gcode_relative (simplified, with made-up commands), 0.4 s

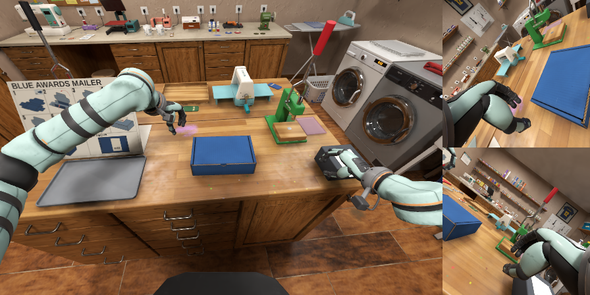R 421 -309 137, 44 25 -86, 88 6 47, 24, tips 13 21 104, 18 58 105, 4 58 105. L 546 143 180, 0 0 -100, -92 39 0, 32, tips 13 -17 105, 18 -62 105, 3 -62 106. Base. Head 0 42. Camera 115 -1 541, 69 0 -73, 0 -100 0

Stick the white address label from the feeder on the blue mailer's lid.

T1 G91 G1 X-14.5 Y-81.7 Z1.2 A3.1 B-1.4 C2.0 S24.4
T2 G91 G1 X0.4 Y0.2 Z-0.2 A0.0 B0.0 C0.0 S32.3
